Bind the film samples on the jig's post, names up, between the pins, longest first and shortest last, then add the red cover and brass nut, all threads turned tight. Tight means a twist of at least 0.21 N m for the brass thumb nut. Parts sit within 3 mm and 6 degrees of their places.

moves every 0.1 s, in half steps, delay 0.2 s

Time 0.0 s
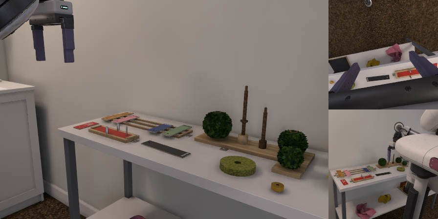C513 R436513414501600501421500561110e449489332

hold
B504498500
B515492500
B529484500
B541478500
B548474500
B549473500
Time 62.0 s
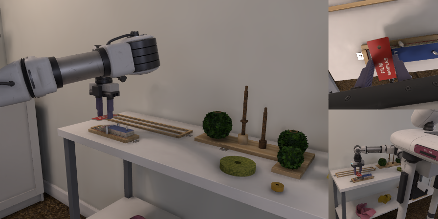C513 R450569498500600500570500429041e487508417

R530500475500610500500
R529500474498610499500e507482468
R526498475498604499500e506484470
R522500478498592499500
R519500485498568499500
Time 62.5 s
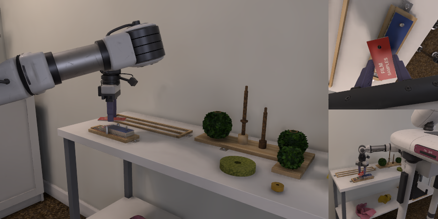C513 R458570491500600500477500403041e489503408

R512500490500542500500
R506500496500520500500
hold
hold
R499500502501500498500
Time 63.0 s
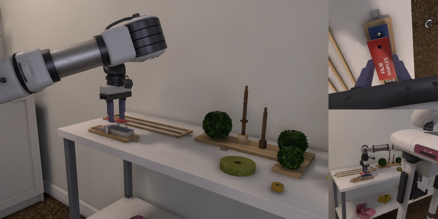C513 R461570488499600500437499422041e489500405

hold
hold
R507500490
R513502482
R517502479
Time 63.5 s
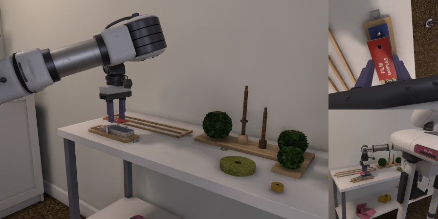C513 R461570488500600500437500422041e490500404

R517502484
R512504490
R504504496
R501506498
R500508500
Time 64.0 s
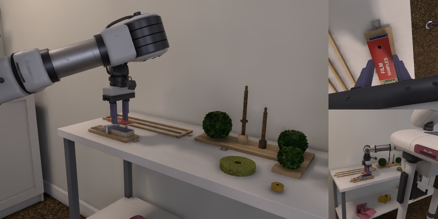C513 R465570484500600500437500422041e491500400

R500516500
R498524499
R498522499
R500514500500500500510
R500506500500500500509
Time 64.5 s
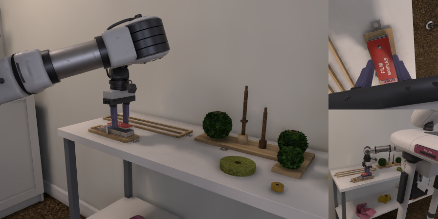C513 R464574484500600500437500422041e491502401

hold
hold
hold
hold
hold
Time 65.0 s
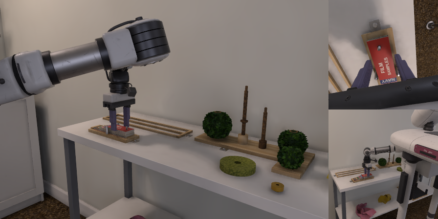C513 R464576484500600500437500422050e491502401

hold
R504490497500498500497
R510478494500494500500
R528466476500480500500
R549462455500466500500
R574470434500448500500
R591486421501436503500e513516399
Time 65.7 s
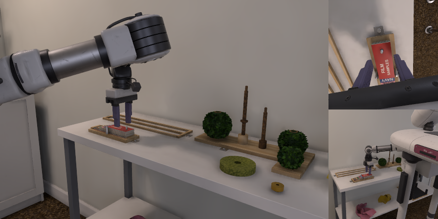C513 R470569479501600500449500414047e492500394

R600496414499430502500e510528395
R601500410500428500500
R600500412500426500500
R600500412500426500500
R600500412500426500500
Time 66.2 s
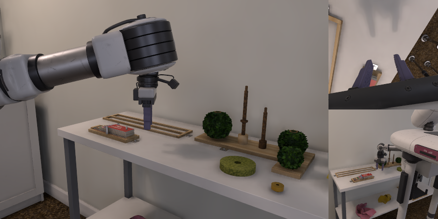C513 R496567456500600500509500400047e494505367

R601502410500428500500
R601502410500428500500
R600502412502426501500
R600500412502426501500
R600500412500426500500
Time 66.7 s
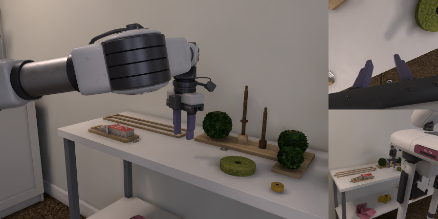C513 R522567432500600500568500427047e490511349

R600500412501426498500
R600500412501426498500
R600502412501428498500
R600504412500428500500
R594510415500432500500
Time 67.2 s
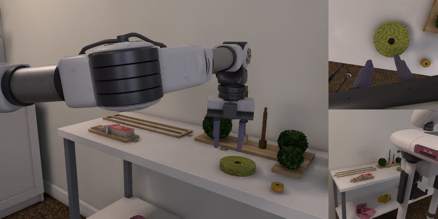C513 R549567408500600501599500485047e488515343

R584514426501438498500
R562514448499454497500
R539510468499470497500
R518506487
R506502496500496500500
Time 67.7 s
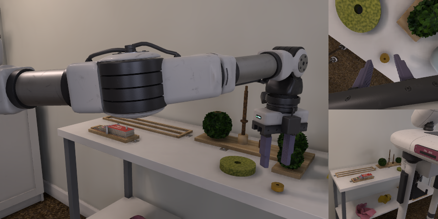C513 R567570391500600500595500532047e490517347

R501500503500498500500
hold
R500500500498500499493
R500500500500506500500
R500500500500512500500
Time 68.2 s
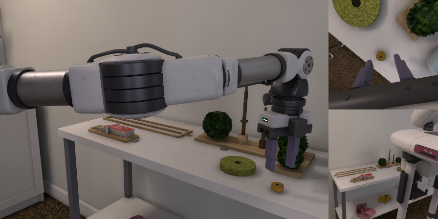C513 R568571390500600500594500534047e490518347

R499500497500522500500
R497498496500530500500
R497498496500536500500
R498500495498540499500
R498502495498542499500
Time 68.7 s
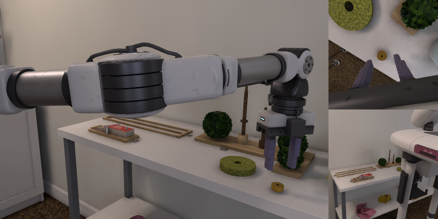C513 R568570389500600500599500512042e490517346

R498502495500540500500
R496504494500538500500
R496510494500534500500
R497522496500526500500
R500532500500516500500
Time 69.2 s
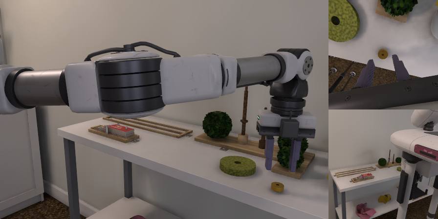C513 R567571388500600500597500477040e489517345

R500538500
R500540500
R500534500500500500500
R499524502
R499512502
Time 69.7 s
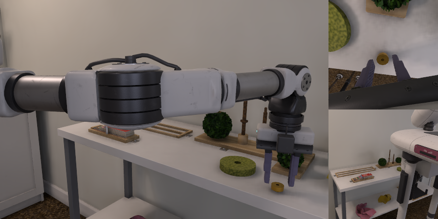C513 R567581388500600500595500470040e489522344

R500508500500500500460
hold
R500504500
hold
hold
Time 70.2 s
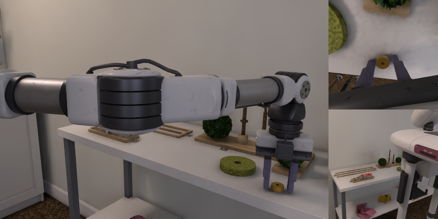C513 R567583388500600500595500470030e489523344

hold
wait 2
R500482500
R499464502500498500500
R490442511500490500500
R478434522500478500500
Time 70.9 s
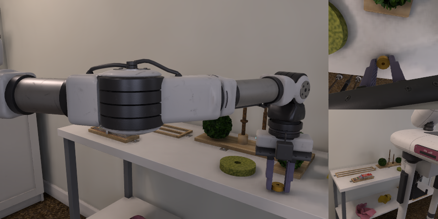C513 R567581388500600500595500470027e489521344

R455450545500458500500e496484491
R436476564502438501500e495496488
R422494579502424501500e496498491
R415498585500418500500
R410500589499416502500
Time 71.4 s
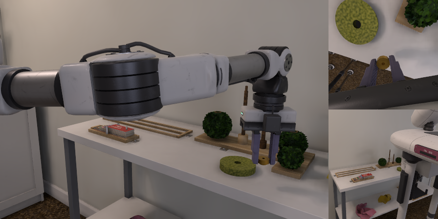C513 R557570399501600500600499506027e488517342

R412500590501416503500
R412500590501416503500
R412500590502416501500
R412500590502416501500
R413500588501416503500
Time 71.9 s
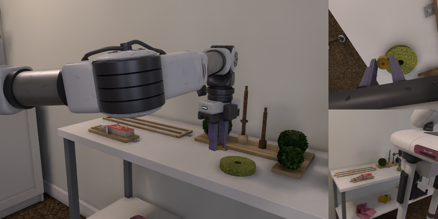C513 R533569423501600500567500574027e490517347

R413500588501416503500
R413500588502416501500
R413498588502416501500
R413498588500416500500
R413500588500416500500e514512583
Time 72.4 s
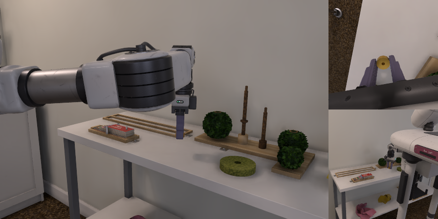C513 R510570447500600500495500600027e494517362

R413500588502416501500e510510588
R413500588502416501500e504504594
R413500588502418501500
R418500582502422501500
R427500573500430500500
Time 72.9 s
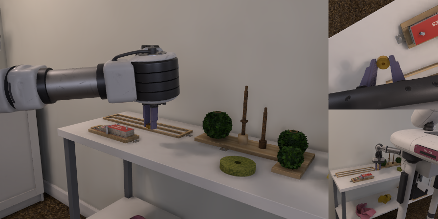C513 R487569471500600500426500568027e496519385

R448500554500448500500
R467500535500468500500
R486500515502484501500
hold
hold
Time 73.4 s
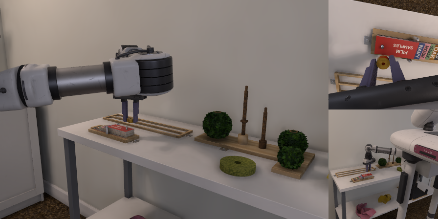C513 R473570486500600500403500526027e494519400

R496500485500490500500
R494500472500478500500
R493502465500472500500
R494502468499472502500
R496502480499482502500
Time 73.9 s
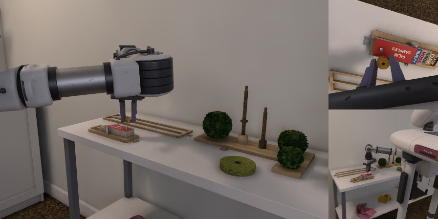C513 R472570482500600501401500514027e495519396

R499502493
R498506499
R500512500
R500514500
R500516500
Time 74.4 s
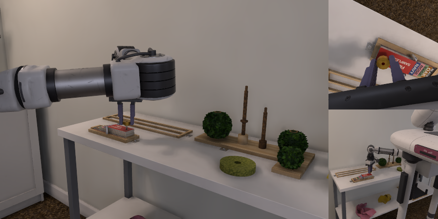C513 R471571479499600500400499504027e496520394

hold
hold
hold
R500500500500536500500
R500500500500572500500
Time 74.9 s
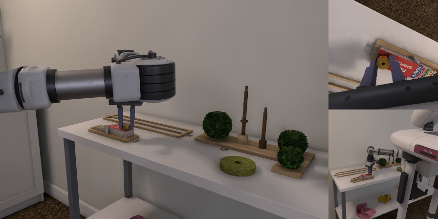C513 R471573479500600500400500504027e496521394

R500500500500598500500
R502500501500612500500e499496502
R502500501498622499500
R502500501498624499500
R500502500500622500500
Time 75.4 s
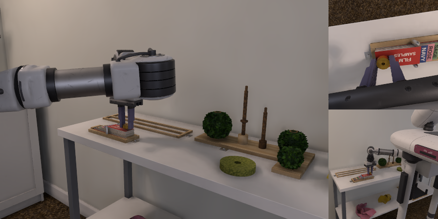C513 R471573479500600500431500572027e495519394

R500502500498622499500e500496500
R500500500498622499500
R500500500498622499500
R500502500499622497500
R500502500498622499500
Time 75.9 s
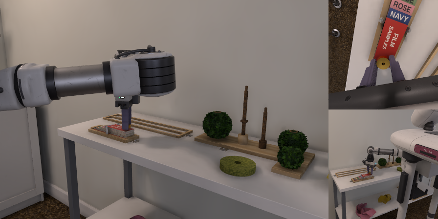C513 R471573479499600500535500594027e495517393

R502502501498622499500
R503502499498622499500e498494504
R501502498498624499500
R501502498498624499500
R501502498498622499500
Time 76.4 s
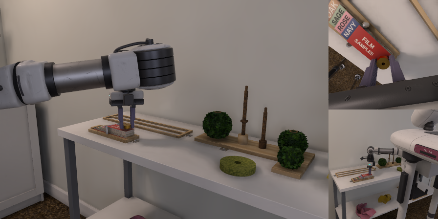C513 R471574479500600500599500510027e495514393

R501502498498622499500
R501500498498622499500
R501500498498622499500
R501502498498622499500
R501502498498624499500e496486503
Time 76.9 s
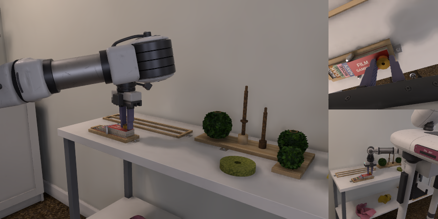C513 R471574479500600500553500415027e494509393

R501502498498624499500
R501502498497620501500
R501502498497606501500
R501502498496588500500
R501502498498552499500
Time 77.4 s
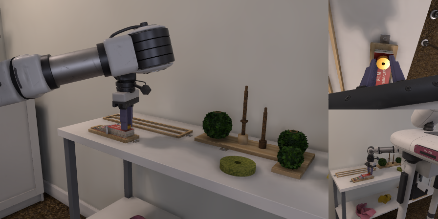C513 R471574479499600501448501414027e493504393

R501502498498520499500
hold
hold
R501502498498498499510
R501502498498498499507
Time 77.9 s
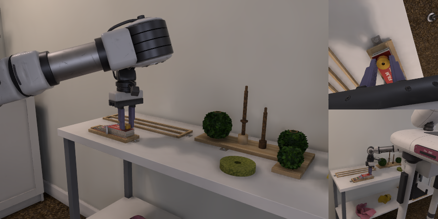C513 R471574479500600501424500436027e493502393

hold
hold
R500500500500496500500
R500498500500476500500
R500498500499450502500
R500500500499420502500
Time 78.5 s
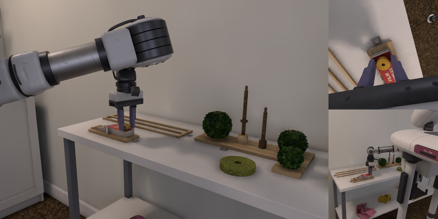C513 R471574479500600500428500430034e493503393

R499500502502398501500e506528501
R499500502502386501500
R500500500502384501500
R500500500502384501500
R500500500500384500500
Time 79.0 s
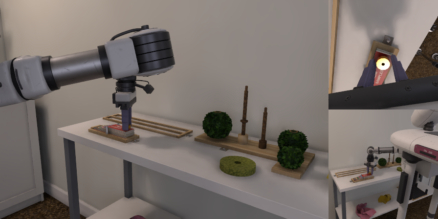C513 R471574479500600500510500401034e494508393

R502502501500384500500
R500500500502384501500
R500500500502384501500
R500500500500382500500
R500500500500382500500
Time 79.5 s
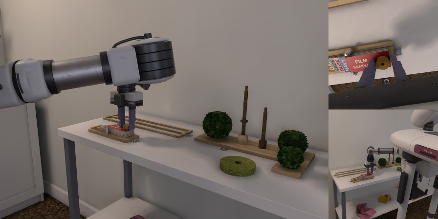C513 R471574479500600500592500460034e495512393

R500500500499384502500
R500500500501384503500
R499500502502384501500e503522499
R500500500502384501500
R500500500500384500500
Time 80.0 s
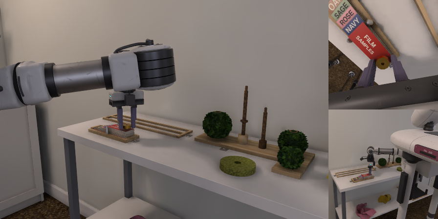C513 R471574479500600500579500561034e495516393

R500500500500384500500
R498500499502384501500
R500500500501384503500
R500500500499384502500
R500500500500384500500
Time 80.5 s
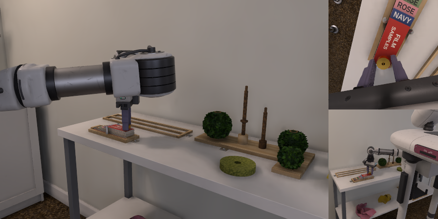C513 R471574479500600501485499599034e495519393

R500502500502386501500
R500500500502406501500
R500500500500432500500
R500500500500464500500
R500500500500488500466
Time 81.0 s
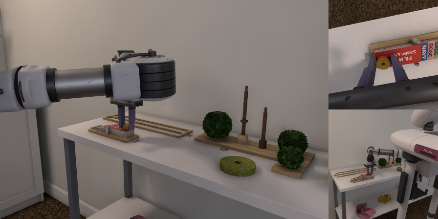C513 R471574479500600500414500550034e496520393

hold
R500500500
hold
hold
hold
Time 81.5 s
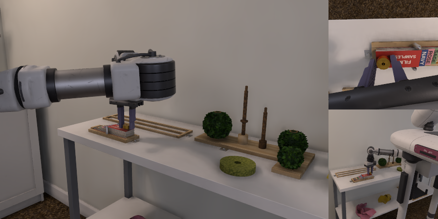C513 R471574479500600500411500545025e496520393

R500500500500504500500
R500500500500524500500
R500500500500550500500
R500500500498580499500e501502498
R500500500498602499500
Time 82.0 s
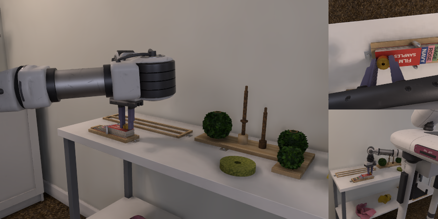C513 R471574479500600500420500561025e496520393

R502500501498614499500
R502500501499618497500
R501500498499618497500
R501500498498616499500
R501500498498616499500
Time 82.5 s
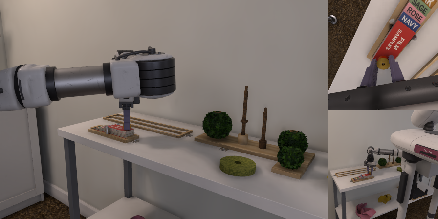C513 R471574479500600501509499600025e495518393

R501500498498618499500
R501500498498618499500e498492504
R501500498498618499500
R501502498498618499500
R501502498498616499500
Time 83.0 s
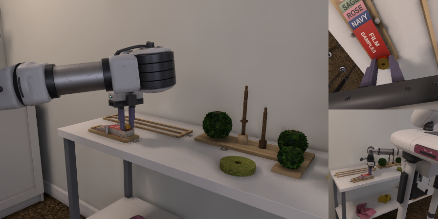C513 R471574479500600501592499540025e495516393

R501502498497616501500
R501502498497618501500
R499502497498618499500
R499502497498616499500e498492504
R501502498497616501500
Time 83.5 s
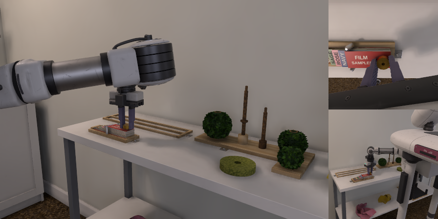C513 R471574479500600501579500439025e495511393

R501502498497618501500
R501502498498618499500
R500502500498618499500
R500502500498618499500
R500502500498612499500
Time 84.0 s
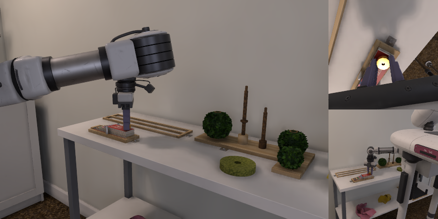C513 R471574479500600500484500401025e494507393

R501502498500592500500
R501502498500568500500
R500502500499538502500
hold
hold
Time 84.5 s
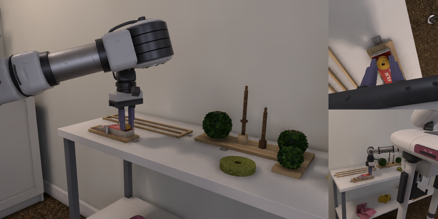C513 R471574479500600500423500437025e493503393

R500502500500500500510
R500502500500500500509
hold
hold
R500500500500494500500
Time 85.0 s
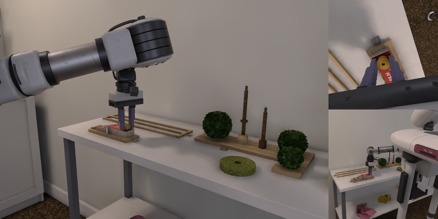C513 R471574479500600500422500438034e493503394

R500498500500466500500
R500498500500434500500e505522498
R500500500499406502500
R500500500501388503500
R500500500502380501500
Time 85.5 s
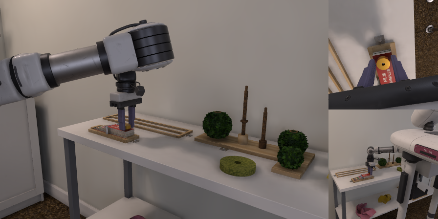C513 R471574479500600500455500411034e494506394

R500500500502378501500
R500500500500378500500
R500502500502378501500
R500500500502378501500
R500500500502378501500
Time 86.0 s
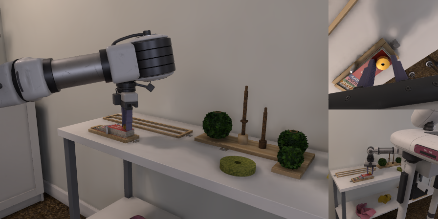C513 R471574479500600500559500420034e495511393

R500500500500378500500
R500500500500378500500
R500500500502378501500
R500500500501378503500e503522499
R500500500499378502500
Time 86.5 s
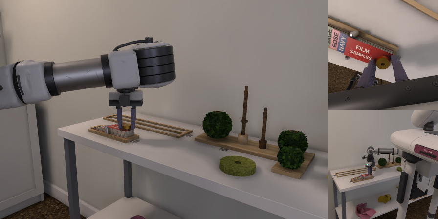C513 R471574479500600500598500518034e495514393

R499500502500378500500
R500500500502378501500
R500500500502376501500
R500500500502378501500
R500500500500378500500
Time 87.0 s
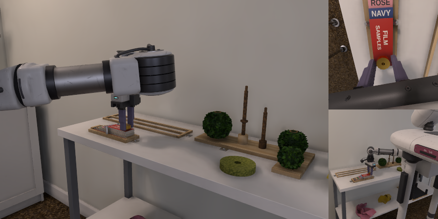C513 R471574479500600500527500596034e495518393

R500500500500378500500
R500500500499378502500
R500500500499378502500
R500500500502380501500e501514498
R500500500502394501500
